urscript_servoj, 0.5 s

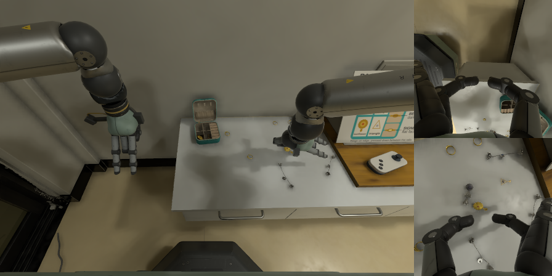R joints 115 43 -132 121 -70 -23 -90, 530 -317 51, 38 -29 -88, -31 -94 18, 30, tips 0 -25 129, 23 101 131, 0 23 131, -23 103 129. L joints 111 46 -104 116 -84 13 -22, 477 227 132, 1 0 -100, 100 -1 1, 14, tips 0 17 129, 23 -103 129, 0 -15 131, -23 -103 129. Torso joints 280. Base. Head 0 50. Camera 130 0 579, 64 0 -77, 0 -100 0
servoj([2.0154, 0.7441, -2.3026, 2.1073, -1.2290, -0.3994, -1.5769]) # right
rq_move(194) # right
set_thumb([0.000, -0.025, 0.129]) # right
set_index([0.023, 0.101, 0.131]) # right
set_middle([0.000, 0.023, 0.131]) # right
set_ring([-0.023, 0.103, 0.129]) # right
servoj([1.9423, 0.8085, -1.8224, 2.0221, -1.4739, 0.2230, -0.3855]) # left
rq_move(226) # left
set_thumb([0.000, 0.017, 0.129]) # left
set_index([0.023, -0.103, 0.129]) # left
set_middle([0.000, -0.015, 0.131]) # left
set_ring([-0.023, -0.103, 0.129]) # left
set_torso([0.280])
set_base([0.000, 0.000, 0.0000])
set_head([0.0012, 0.8736])

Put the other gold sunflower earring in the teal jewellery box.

servoj([1.9093, 0.7614, -2.2585, 2.0318, -1.1970, -0.4582, -1.6717]) # right
rq_move(195) # right
set_index([0.023, 0.102, 0.130]) # right
set_ring([-0.023, 0.102, 0.129]) # right
rq_move(227) # left
set_thumb([0.000, 0.017, 0.128]) # left
set_base([0.000, 0.000, -0.0003])
set_head([-0.0009, 0.8740])
